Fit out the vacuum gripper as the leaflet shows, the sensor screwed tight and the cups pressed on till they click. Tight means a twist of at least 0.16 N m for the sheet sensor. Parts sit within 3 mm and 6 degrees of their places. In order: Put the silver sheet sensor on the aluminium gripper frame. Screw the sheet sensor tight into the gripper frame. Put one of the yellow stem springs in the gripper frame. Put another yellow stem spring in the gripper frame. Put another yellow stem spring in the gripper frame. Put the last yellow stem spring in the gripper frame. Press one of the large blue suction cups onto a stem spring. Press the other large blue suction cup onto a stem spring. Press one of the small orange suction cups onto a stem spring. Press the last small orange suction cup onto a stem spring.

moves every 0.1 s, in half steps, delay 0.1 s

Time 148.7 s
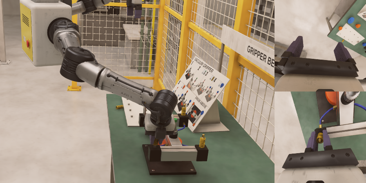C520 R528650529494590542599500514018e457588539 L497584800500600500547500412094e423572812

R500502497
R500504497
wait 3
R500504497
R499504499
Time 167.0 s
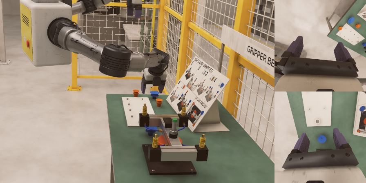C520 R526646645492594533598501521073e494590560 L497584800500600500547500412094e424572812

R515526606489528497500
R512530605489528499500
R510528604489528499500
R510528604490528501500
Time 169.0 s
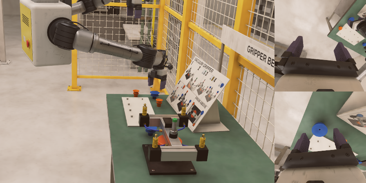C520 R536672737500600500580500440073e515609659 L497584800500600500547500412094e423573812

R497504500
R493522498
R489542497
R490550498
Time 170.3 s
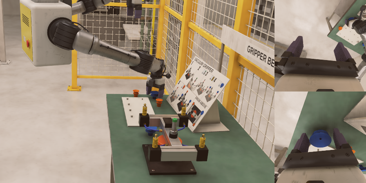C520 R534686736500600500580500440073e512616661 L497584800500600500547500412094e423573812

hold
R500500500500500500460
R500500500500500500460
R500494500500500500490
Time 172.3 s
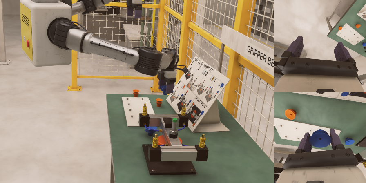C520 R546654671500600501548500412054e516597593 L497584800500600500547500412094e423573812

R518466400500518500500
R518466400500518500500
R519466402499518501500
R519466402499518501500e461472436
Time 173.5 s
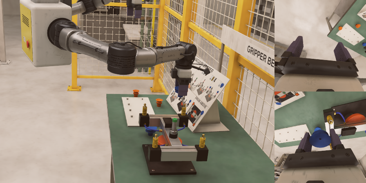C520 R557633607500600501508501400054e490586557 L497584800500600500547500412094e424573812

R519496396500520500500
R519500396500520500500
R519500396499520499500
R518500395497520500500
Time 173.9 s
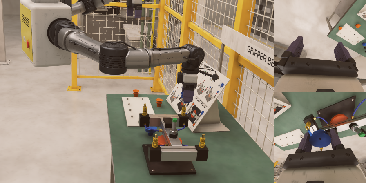C520 R561632582500600501492501400054e485585552 L497584800500600500547500412094e424573812

R519500393499518501500
R519500396500518500500
R519500396499520499500
R519500396499520499500
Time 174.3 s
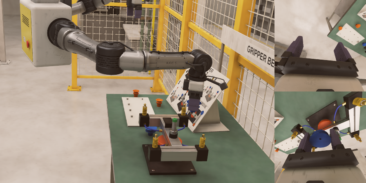C520 R565632562500600501479501402054e484585552 L497584800500600500547500412094e424573812

R519500396499520499500
R521502400499518499500e527500521
R517514417499514499500e530502524
R513526443497512500500e530504521
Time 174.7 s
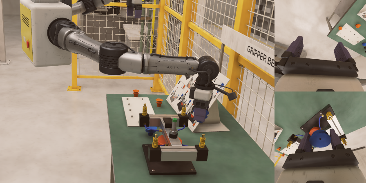C520 R569633538501600501465501406054e489585556 L497584800500600500547500412094e423572812

R506522471
R503506492
hold
hold
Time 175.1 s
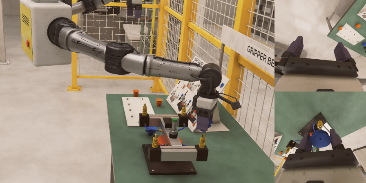C520 R570635534500600500462500407054e491586558 L497584800500600500547500412094e423572812

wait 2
R501502501
R501506501
R500510500
R501512499
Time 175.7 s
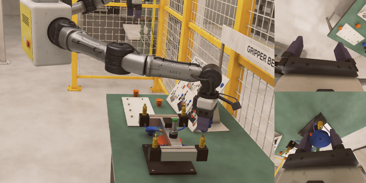C520 R570637534500600500462500407054e491586558 L497584800500600500547500412094e423572812

R501512499
R500510500
R499510501
R500510500
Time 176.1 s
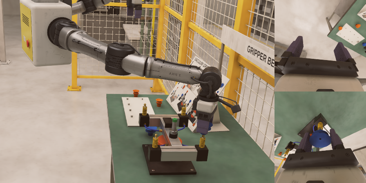C520 R570639534500600500462500407054e492587558 L497584800500600500547500412094e423572812

R500510500
R500512500
R500512500
R499510501
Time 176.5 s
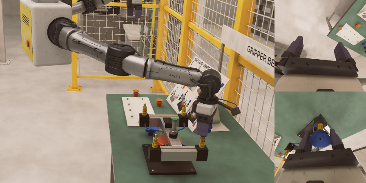C520 R570642534501600500462500407054e492588558 L497584800500600500547500412094e423572812

R499510501
R496512501
R496514501
hold
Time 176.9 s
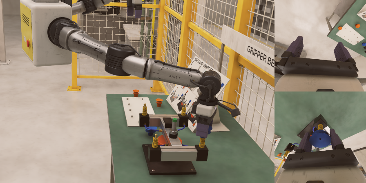C520 R570642534501600500462500407054e492588558 L497584800500600500547500412094e423572812

R496510501
R496506501
R499500501
R499496501
hold
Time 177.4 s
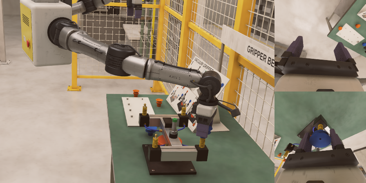C520 R570642534501600500462500407054e492588559 L497584800500600500547500412094e423573812

hold
R500500500500500500500
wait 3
R500500500500500500515
hold
hold
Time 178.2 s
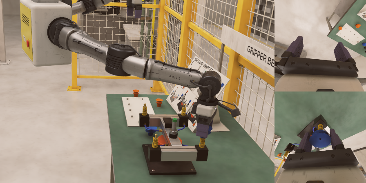C520 R570642534501600500462500407054e492588559 L497584800500600500547500412094e423572812

hold
hold
hold
R500496500
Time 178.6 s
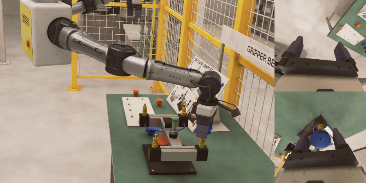C520 R570642534501600500462500407069e492588559 L497584800500600500547500412094e423572812

R497468503
R495436510500504500503
R486440529500512500500
R473466554501518501500
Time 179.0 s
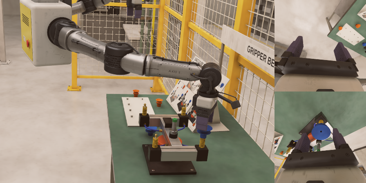C520 R569632537501600500459500409069e489585555 L497584800500600500547500412094e423572812

R459490577501526501500
R452504590500532500500
R450510594500534500500
R451512595501532501500
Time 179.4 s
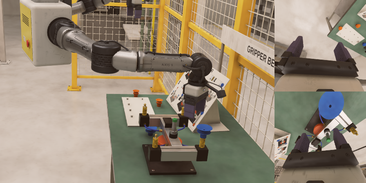C520 R558632557501600499438500422072e478583548 L496584800500600500547500412094e423572812

R453514597501532501500
R451514595503534500500
R451514595503534500500
R451514595501534501500
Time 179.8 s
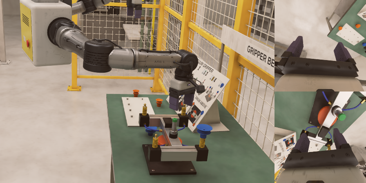C520 R550634575501600500422501437072e473582545 L497584800500600500547500412094e423572812

R453516597501534501500
R453516597501534501500
R450516597501532501500
R451516595501532501500
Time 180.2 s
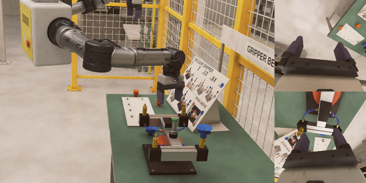C520 R540637595501600499409500458072e474582546 L497584800500600500547500412094e423572812

R454524590501532501500
R458536581501528501500
R467560565500522500500
R476582548500516500500
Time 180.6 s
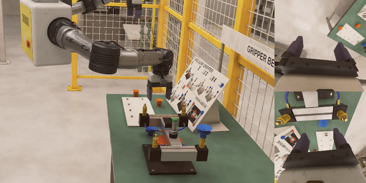C520 R531645612501600499403500477072e481585550 L497584800500600500547500412094e423572812

R481596536503514500500
R483598529503510500500
R488592522500506500500e530522521
R492582515500504500500e527516521
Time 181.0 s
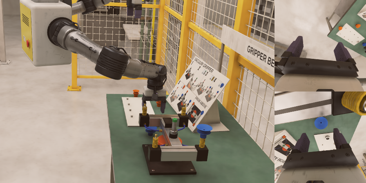C520 R527668620500600500401500486072e487590554 L496584800500600500547500412094e423572812

R498548507e515512513
R499518499
R500502497
hold
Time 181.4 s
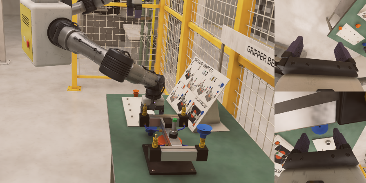C520 R527672620500600500401500486072e489592556 L497584800500600500547500412094e424573812

R501502501
R503520497
R503540492
R502548493
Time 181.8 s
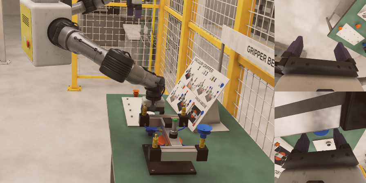C520 R528677619500600500401500486072e490593557 L497584800500600500547500412094e424573812

R500544497
R500538500
R500530500
R499516499
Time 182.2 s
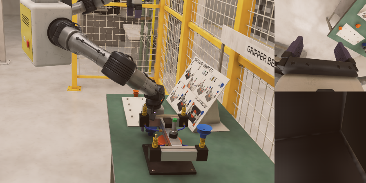C520 R528685619500600500401500486072e492596559 L497584800500600500547500412094e424573812

R499506499
hold
R501500501500500500460
R501500501500500500460
R500498500500500500460
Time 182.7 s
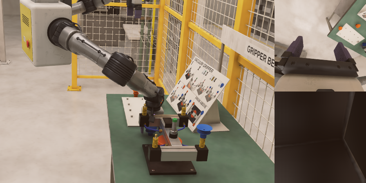C520 R528686619500600500401500486072e492596559 L497584800500600500547500412094e423573812

hold
R500500500500500500460
R500500500500500500460
R501496501500500500490
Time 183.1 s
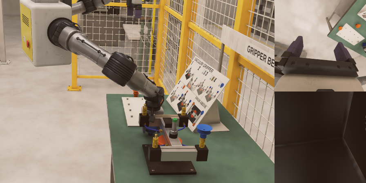C520 R528686619500600500401500486054e492596559 L497584800500600500547500412094e423573812

R501466501500500500490
R500428500500500500490
R500402497
R500396497
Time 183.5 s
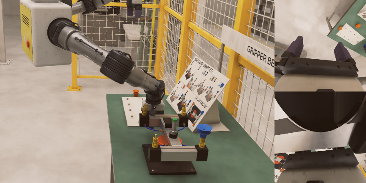C520 R528672619501600500401501486054e488592556 L497584800500600500547500412094e423573812

R499396496500496500500
R493396490500492500500
R488398475499484501500
R483404464499476501500
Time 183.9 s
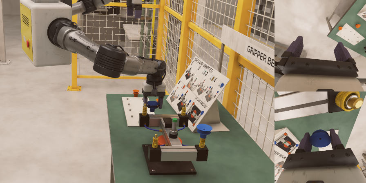C520 R526650616501600500402501480054e481586550 L497584800500600500547500412094e423573812

R481418455501468501500
R480434451501464501500
R478452449499462501500
R478466449499464501500e446490473
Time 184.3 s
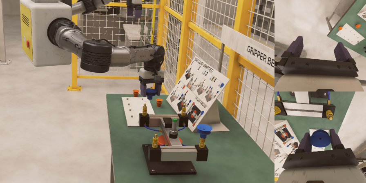C520 R522635606501600500410501456054e469581544 L497584800500600500547500412094e423573812

R480490454500468500500e451498479
R482514459500472500500e460496485
R488518475500484500500
R496508493500494500500
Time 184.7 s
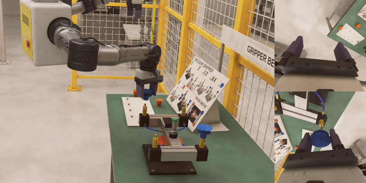C520 R518636597500600500421500439054e460580540 L496584800500600500547500412094e423573812

hold
hold
R500500500
R500504500
R500508500
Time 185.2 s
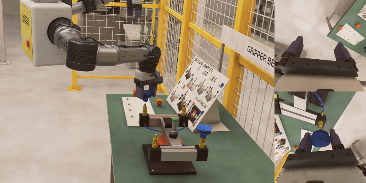C520 R518636598501600500421500439054e461580540 L497584800500600500547500412094e423572812

R500510500
R500510500
R500510500
R500510500
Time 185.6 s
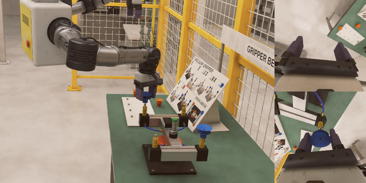C520 R518638598501600500421500439054e461580540 L497584800500600500547500412094e423572812

R500510500
R499510499
R499512499
R499514501
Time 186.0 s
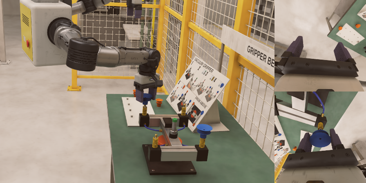C520 R518640597501600500421501439054e461580540 L497584800500600500547500412094e423572812

R499510501
R497510500
R494512500
R493514498
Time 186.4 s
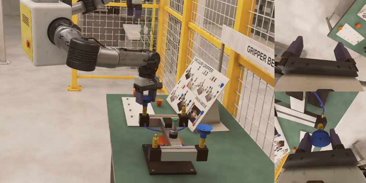C520 R518642597501600500421501439054e461580540 L497584800500600500547500412094e423572812

R492514500
hold
R493510501
R496506501
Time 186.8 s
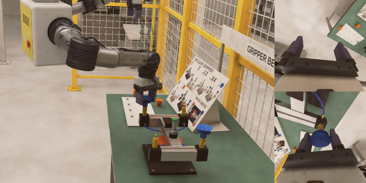C520 R518642597501600500421501439054e461580540 L497584800500600500547500412094e423573812

R499502501
R499500501
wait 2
R499500501499500501515
hold
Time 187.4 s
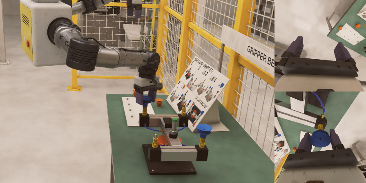C520 R518642597501600500421501439054e461580540 L497584800500600500547500412094e423572812

hold
hold
hold
hold
